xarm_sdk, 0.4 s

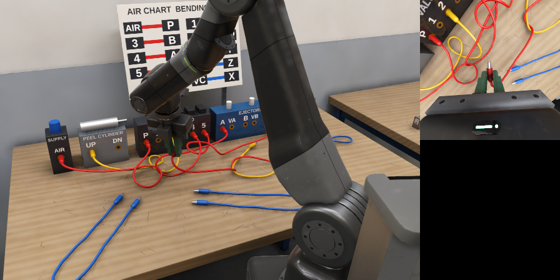R 474 294 115, 21 -10 -97, -40 -92 1, 13. Base. Camera -433 259 642, 88 -6 -48, -6 -100 2
arm.set_servo_cartesian([473.6, 294.0, 115.3, 179.6, -13.6, -23.5])
arm.set_gripper_position(97)
base.move(0.0, 0.0, 0.0)

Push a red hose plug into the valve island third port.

arm.set_servo_cartesian([572.8, 265.0, 102.0, 179.9, -14.3, 4.7])
arm.set_gripper_position(0)
